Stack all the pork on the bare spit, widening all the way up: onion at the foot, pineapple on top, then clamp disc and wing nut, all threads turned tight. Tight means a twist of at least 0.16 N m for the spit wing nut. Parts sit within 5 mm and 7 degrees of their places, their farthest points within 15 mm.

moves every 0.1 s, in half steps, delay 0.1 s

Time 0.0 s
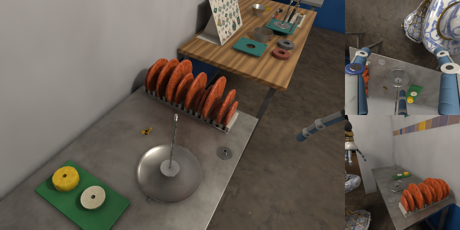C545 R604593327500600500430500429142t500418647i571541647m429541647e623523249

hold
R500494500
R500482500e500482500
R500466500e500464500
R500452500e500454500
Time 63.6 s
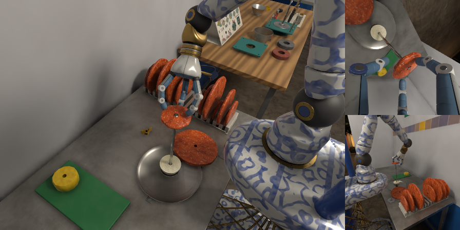C545 R514609369483580443477440423065t500459646i535520646m465520646e580508379

R498492489526500493500
R498494489524500492500
R498496491520500494500
R499500496
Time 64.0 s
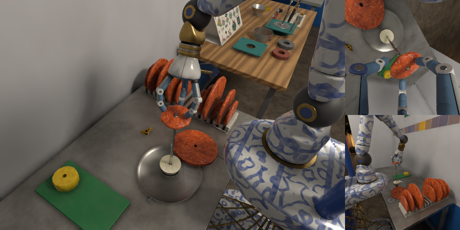C545 R513608368488590459474457414065t500459646i535520646m465520646e582505370

R500506500
R502512502
R501516504
R501520504
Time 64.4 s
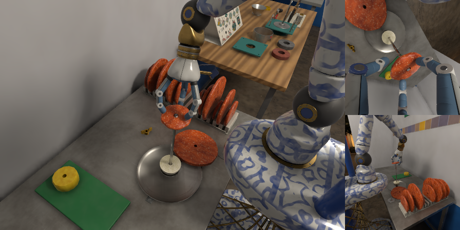C545 R513610368488591461474459413066t500459646i535522646m465521646e582505369

R501522504i501498501
R502520502
R500516500i500496501m499497500
R500510500m499496500
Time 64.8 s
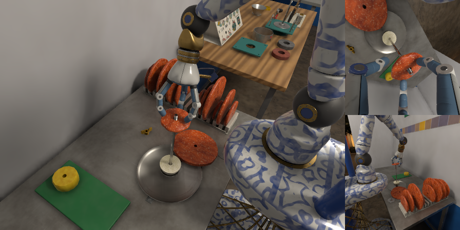C545 R513613368488591460473459413067t500459646i535523647m465523646e581506371

hold
Ri501496500m499496501
Ri501495500m499495501
R500506502
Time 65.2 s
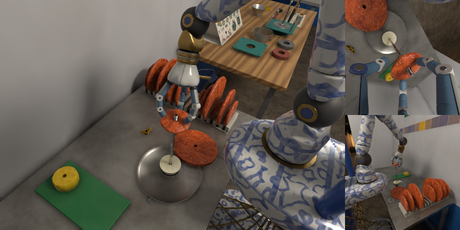C545 R513614368488591460473459413066t500459646i535522647m465522647e580506371

R500516502i501495500
R500530500m498496500
R500554500
R500574500
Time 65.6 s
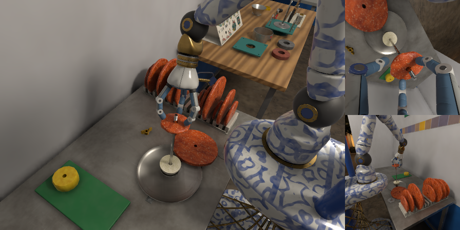C545 R513617368488591460474459413065t500459646i535520647m465520647e579507373

R500586500502500500500
R500590498
R500592498m498498500
R500592498
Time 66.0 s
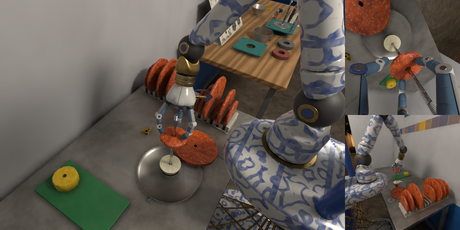C545 R513634368488591460474458413066t500459646i535520647m465520647e571512382

R500594498
R500592500
R500592500i501497500
R500590500
